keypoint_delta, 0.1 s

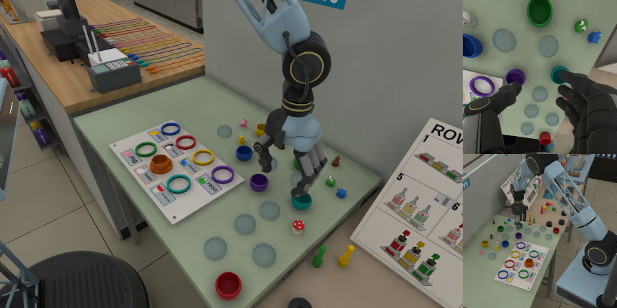R 139 463 471, 1 100 -3, 80 -3 -60, 72, tips 0 -48 176, 30 46 178, 0 47 178, -30 46 178. Base. Camera 548, 2 65 76, 100 -2 0

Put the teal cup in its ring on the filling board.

R535509486499501498505500506t500500500i500500500m500500500r500501500 B500500500
